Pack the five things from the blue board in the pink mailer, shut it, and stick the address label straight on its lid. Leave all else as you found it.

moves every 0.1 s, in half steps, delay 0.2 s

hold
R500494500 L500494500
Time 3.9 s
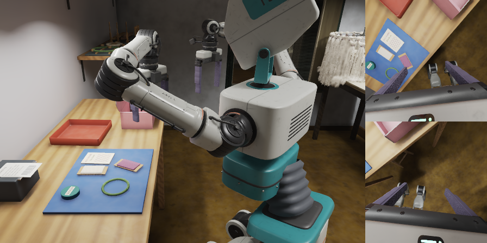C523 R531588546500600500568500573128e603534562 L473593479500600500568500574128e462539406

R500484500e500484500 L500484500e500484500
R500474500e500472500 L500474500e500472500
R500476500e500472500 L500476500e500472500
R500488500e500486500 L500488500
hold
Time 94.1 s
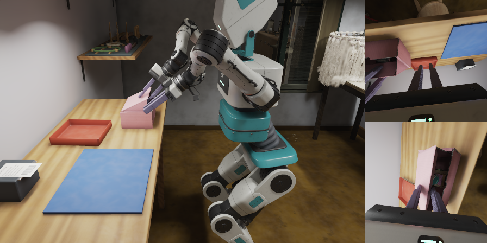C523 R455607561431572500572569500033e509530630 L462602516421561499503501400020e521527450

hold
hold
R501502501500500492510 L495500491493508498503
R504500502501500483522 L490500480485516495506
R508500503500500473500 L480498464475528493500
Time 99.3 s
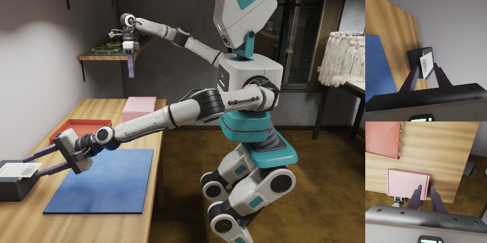C523 R438585590500600500498500600029e501541625 L384614427407538500462407500048e518564429

L500500500500500500460
L500502500500500500460
hold
L501500499500500500460
L501498499500500500477
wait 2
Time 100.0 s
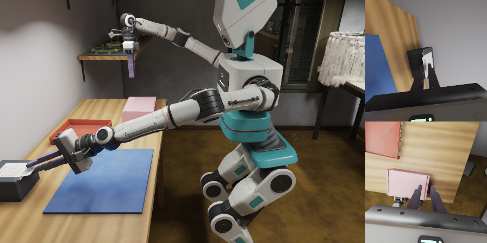C523 R438585590500600500498500600029e501541625 L384614426407538500462407500007e518564429

hold
hold
L500502500
hold
hold
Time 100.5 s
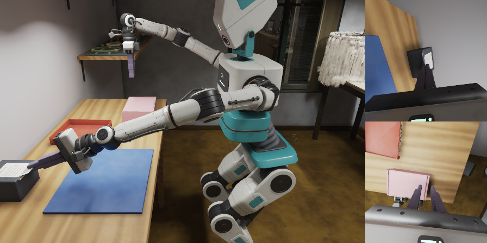C523 R439585590500600500498500600029e501541625 L384614426407538500462407500000e518564429

L504500502
L508498500
L520490501
L528480501
L530470500
L534464501
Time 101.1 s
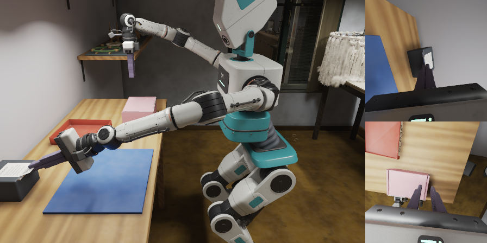C523 R439585590500600499498501600029e501541625 L388612426407538500462407500000e522565424

L538456500501500499500
L541450500502500496500e539474475
L545446502500500492500e543472476
L551444508499502487500e543472479
L556452525499502487500e540476482
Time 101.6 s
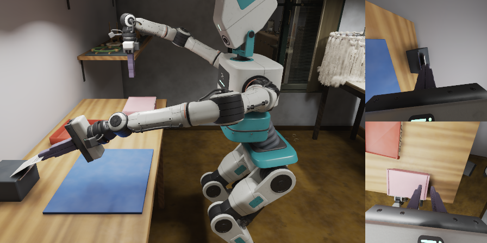C523 R438585590500600499498501600029e501540626 L397600426408540500460408500000e534560416

L556464546499500490500e536480486
L555478566500500494500e530486489
L554490583502500496500e520492492
L554496589e513492496
L555496593
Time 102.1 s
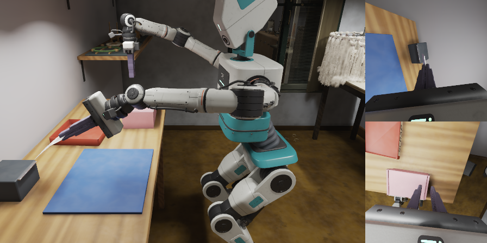C523 R438585591500600499498501600029e501540626 L413590438412547500453412500000e543555412

L555496593
L555496593500498497500
L554496594
L554494594e476474522
L555496593e473466527
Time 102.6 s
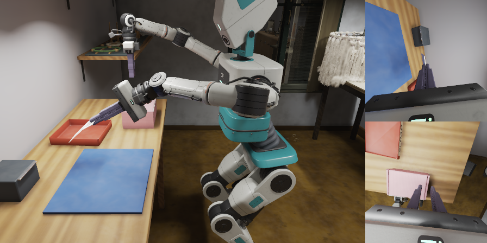C523 R438585590500600500498500600029e501540625 L430589466413549499451413500000e542552414

L555496593500500497500
L554496594
L551498594
L543500597500500500500
L535502601500500503500e440460579
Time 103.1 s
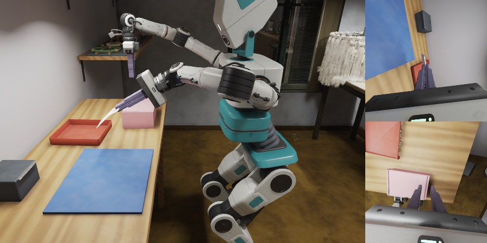C523 R438585590500600500498500600029e501540626 L445587492413549499451413499000e532543424

L525504604e439464594
L517506607501500504500e439474602
L512508608500500506500e443484609
L512506608500502506500e451490613
L514506607501502507500e463494613
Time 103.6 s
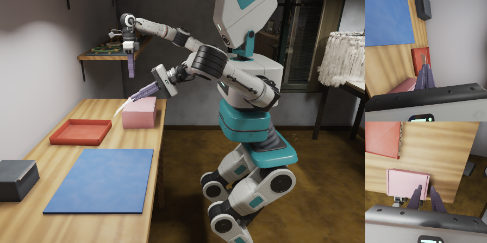C523 R438585590500600500498500600029e501540626 L451589521411546498454411499000e515535451

L514506607501502507500
L515506608500502506500
L514506607500500506500
L514506601501500507500
L513506594500502506500
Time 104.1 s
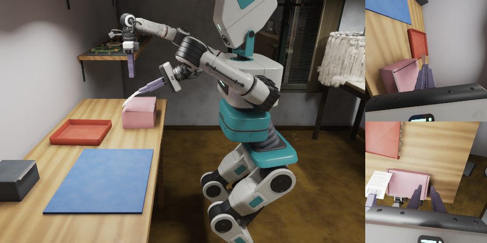C523 R438585590500600500498500600029e501540626 L455590548409542499458409499000e507536482

L510504570500502506500
L507502546
L503500521
hold
hold
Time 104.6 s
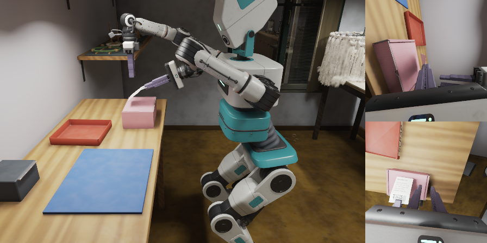C523 R438585590500600500498500600029e501540626 L458591567407537498463407499000e508539499

hold
hold
R500506494 L497508500
R502512485 L496516498
R501520472 L493526498
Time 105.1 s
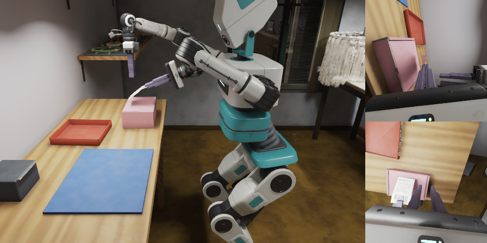C523 R438585590500600500499500600029e501541626 L458591567407537499463407499000e508539499

R500526462 L493532498
R502532455 L497534497500498500500
R502536452 L501534499
R501536450 L506532500e491524508
R502536449 L510530499e491526505
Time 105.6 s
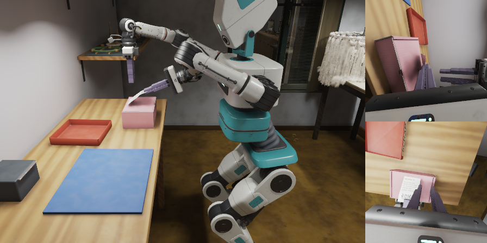C523 R439592581500600500498500600029e498543622 L456599567407537498463407499000e506543501

R503540453 L511530500e489532502
R503542459 L510530502e487538504
R503550470 L508524500e489530500
R502556482 L507518499
R502552493 L506510500
